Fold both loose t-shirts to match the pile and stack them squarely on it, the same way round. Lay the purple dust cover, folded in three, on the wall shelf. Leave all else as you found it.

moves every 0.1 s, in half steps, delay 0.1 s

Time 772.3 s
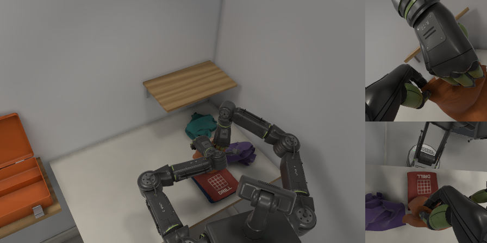C545 R567804521503586551494551414002t519542622i519560626m504558625r488555620l472554609e624767482 L537804509481589542537546419001t515456621i517439626m504441625r488448622l472446609e485782440

R498500518502476499500 L500500492500476500500e530502513
R499500512502484499500 L499500494500484500500e522500509
R499498506502492500500 L499500496500490500500
hold
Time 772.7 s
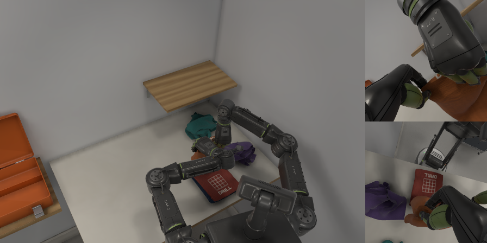C545 R566805525494585552510553416002t519542622i516560626m504558625r488555620l472554609e622767482 L537805507473588539550547427001t515456621i517439626m504441625r488448622l472446609e491782443

R500498498500500500500
hold
hold
hold
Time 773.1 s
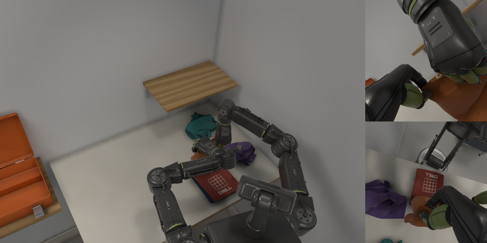C545 R566805526493585552511553416002t519542622i516560626m504558625r488555620l472554609e622767482 L537805507473588538551547428001t515456621i517439626m504441625r488448622l472446609e492782443

hold
hold
hold
hold
